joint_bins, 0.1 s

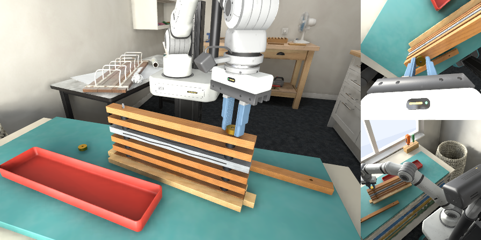R joints -31 48 67 0 65 65, 639 344 216, 0 0 -100, -57 -82 0, 25. Torso joints 546. Base. Camera 1041 370 429, -84 -30 -45, -34 94 1

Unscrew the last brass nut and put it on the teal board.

128 129 126 127 130 86 0 128 128 128 128
